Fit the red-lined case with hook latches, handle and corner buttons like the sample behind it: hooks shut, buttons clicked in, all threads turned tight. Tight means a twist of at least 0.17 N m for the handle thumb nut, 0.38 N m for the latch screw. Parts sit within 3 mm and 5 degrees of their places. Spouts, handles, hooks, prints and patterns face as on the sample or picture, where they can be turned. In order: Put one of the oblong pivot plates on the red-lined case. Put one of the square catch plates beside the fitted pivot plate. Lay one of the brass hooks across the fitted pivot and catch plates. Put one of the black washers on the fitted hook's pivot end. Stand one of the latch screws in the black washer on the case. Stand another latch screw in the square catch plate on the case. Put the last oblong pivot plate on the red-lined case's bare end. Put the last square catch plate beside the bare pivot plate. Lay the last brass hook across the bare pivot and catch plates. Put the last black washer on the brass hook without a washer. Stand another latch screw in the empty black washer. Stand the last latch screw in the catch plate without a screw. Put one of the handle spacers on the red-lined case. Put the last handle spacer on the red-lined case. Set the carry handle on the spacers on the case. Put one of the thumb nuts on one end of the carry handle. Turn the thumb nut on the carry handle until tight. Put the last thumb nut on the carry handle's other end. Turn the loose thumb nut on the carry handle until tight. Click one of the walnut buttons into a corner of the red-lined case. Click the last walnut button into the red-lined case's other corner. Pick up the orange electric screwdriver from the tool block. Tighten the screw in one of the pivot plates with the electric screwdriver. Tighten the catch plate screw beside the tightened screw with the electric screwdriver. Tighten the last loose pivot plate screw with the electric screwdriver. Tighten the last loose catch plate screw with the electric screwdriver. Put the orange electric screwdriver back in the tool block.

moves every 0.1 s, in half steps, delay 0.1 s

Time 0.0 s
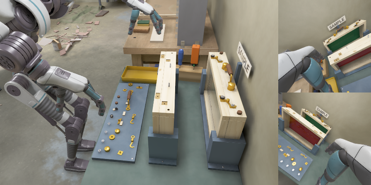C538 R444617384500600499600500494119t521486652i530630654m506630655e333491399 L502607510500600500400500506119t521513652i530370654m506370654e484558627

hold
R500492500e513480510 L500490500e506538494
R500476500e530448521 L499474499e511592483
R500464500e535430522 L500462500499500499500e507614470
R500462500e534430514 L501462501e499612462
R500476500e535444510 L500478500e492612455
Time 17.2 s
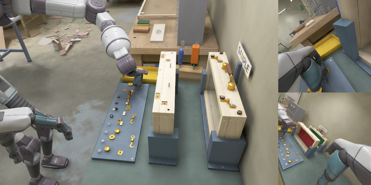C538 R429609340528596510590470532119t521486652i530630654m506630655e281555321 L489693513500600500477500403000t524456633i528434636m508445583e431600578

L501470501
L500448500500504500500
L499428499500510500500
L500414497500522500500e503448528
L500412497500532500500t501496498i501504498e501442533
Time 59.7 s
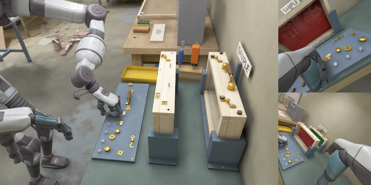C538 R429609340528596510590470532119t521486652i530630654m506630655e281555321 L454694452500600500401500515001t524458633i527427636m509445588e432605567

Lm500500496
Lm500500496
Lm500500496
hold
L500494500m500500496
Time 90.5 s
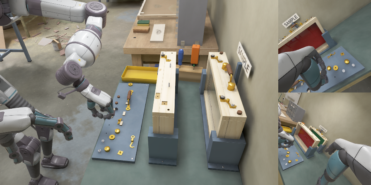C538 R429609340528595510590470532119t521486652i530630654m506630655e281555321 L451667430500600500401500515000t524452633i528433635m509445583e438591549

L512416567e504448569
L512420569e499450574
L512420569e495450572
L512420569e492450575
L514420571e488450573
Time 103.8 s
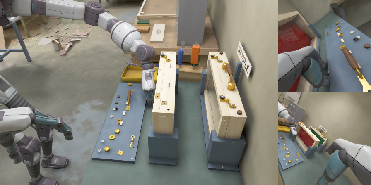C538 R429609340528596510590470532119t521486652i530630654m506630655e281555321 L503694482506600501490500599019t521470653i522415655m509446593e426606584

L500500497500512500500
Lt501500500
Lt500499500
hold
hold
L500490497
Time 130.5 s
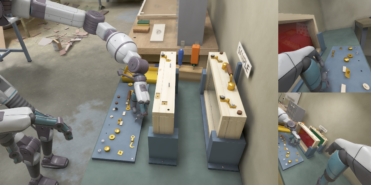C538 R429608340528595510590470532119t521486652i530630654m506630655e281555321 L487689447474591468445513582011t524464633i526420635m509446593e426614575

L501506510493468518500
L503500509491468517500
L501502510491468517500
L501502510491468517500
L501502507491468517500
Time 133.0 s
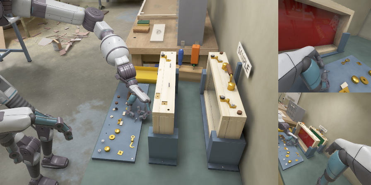C538 R429609340528596510590470532119t521486652i530630654m506630655e281555321 L486694446475576440408500538011t524464633i526420635m509446593e423615582

L500504497e500502497
Le499502499
L500500500
hold
Lt500499500i500502500
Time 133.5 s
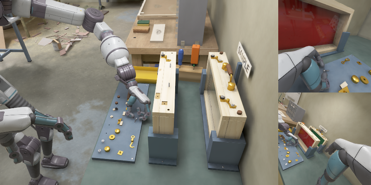C538 R429609340528596510590470532119t521486652i530630654m506630655e281555321 L486695446475576440408500538011t524464633i526420635m509446593e423615582

Lt500496500i501505500
hold
Lt500496500i501505500
Li500505500
Lt500498500i500505500
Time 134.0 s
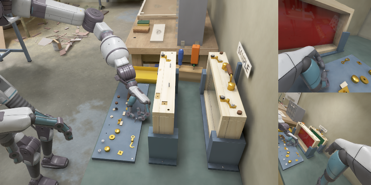C538 R429609340528596510590470532119t521486652i530630654m506630655e281555321 L486695446475576440408500538003t524460633i527426635m509446593e423615582

Lt500497500i500505500
Lt500496500i501505500
Lt500496500i501505500
Lt500499500i500501500
Lt500498498i500502498m500500499
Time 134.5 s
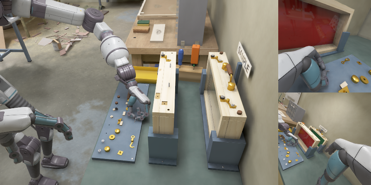C538 R429609340528596510590470532119t521486652i530630654m506630655e281555321 L486695446475576440408500538000t524457634i528431636m509446593e423615582

Lt500497498i500502498m500500496
Lt501496498i501504498
Lm500500496
Lm500500496
Lt500496498m500500496
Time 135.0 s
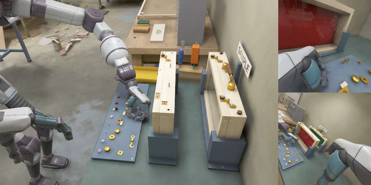C538 R429609340528596510590470532119t521486652i530630654m506630655e281555321 L486695446475576440408500538000t524457634i528431636m509446587e423615582

hold
Lm500500497
L500496500
L500492500
L500486500
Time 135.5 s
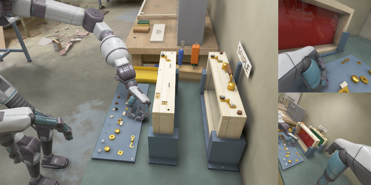C538 R429609340528596510590470532119t521486652i530630654m506630655e281555321 L486695446475576440408500538000t524457634i528431636m509446583e423615582

L500482500
L500472500e503486509
L500466500e504482510
L500476500e504488507
Le501496501
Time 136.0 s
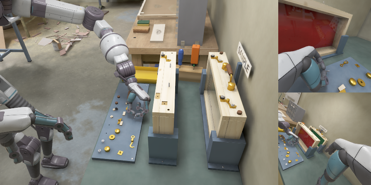C538 R429609340528595510590470532119t521486652i530630654m506630655e281555321 L486688446475576440408500538000t524457634i528431636m509446583e424612584

L500500500
hold
hold
L499498499
L500494500
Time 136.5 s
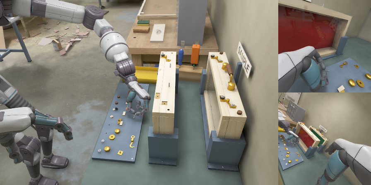C538 R429609340528596510590470532119t521486652i530630654m506630655e281555321 L486687446475576440408500538000t524457634i528431636m509446583e424612584

L500492500
L500488500
L500486500
L501484501
L500478500
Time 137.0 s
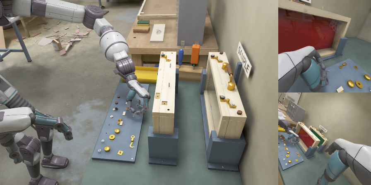C538 R429609340528596510590470532119t521486652i530630654m506630655e281555321 L486685446475576440408500538000t524457634i528431636m509446583e424610585

L500468500
L496448501504498499500e504476513
L491428503510498496500e507464516
L483412506520498492500e511454517
L479408513530496490500e515442513
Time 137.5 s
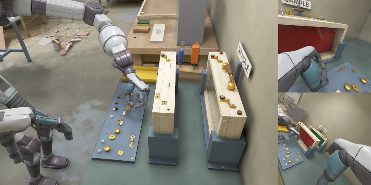C538 R430608340528595510590470532119t521486652i530630654m506630655e281555321 L485672447478580444407500537000t524457634i528431636m509446583e425603589

L484406524534494489500e518430510
L491408534534494489500e518420507
L497414542534496489500e516418504
L500414545535496488500e514416503
L502414548537494489500e514418497
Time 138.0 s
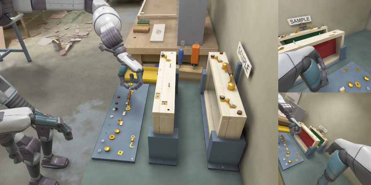C538 R430608340528595510590470532119t521486652i530630654m506630655e281555321 L482645457491595472405500531000t524457634i528431636m509446583e429584591

L502416548537494489500t501496498e513420493
L504416547537496489500e510418490
L505420545537496489500e509422486
L515430541537494489500e510428476
L527442536537494489500e512436469
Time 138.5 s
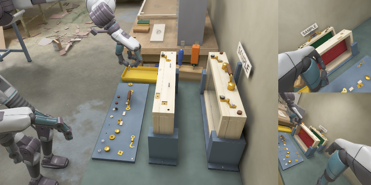C538 R429609340528596510590470532119t521486652i530630654m506630655e281555321 L484624471502600503404502526000t524457634i528431636m509446583e431564589

L541454530537494489500e513446459
L551468526537494489500e513454456
L565482520535494488500e516462442
L578496516535494488500e518474435
L588504509535494488500e519482425
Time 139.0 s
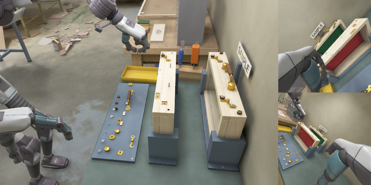C538 R429609340528596510590470532119t521486652i530630654m506630655e281555321 L497617479511594531403504522000t524457634i528431636m509446583e435553576

L593512506535496488500e519492420
L596520507535496488500e518498415
L595524508534496486500e515504415
L579530506528496489500e512514424
L559530503521498490500
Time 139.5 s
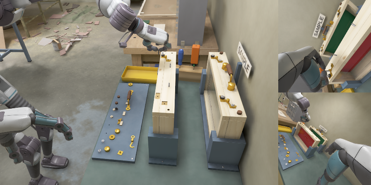C538 R429609340528596510590471532119t521486652i530630654m506630655e281555321 L522620482517579559402507519000t524457634i528431636m509446583e439553555

L534528503513500493500
L516524502
L506518503501500499500
L501512501
hold
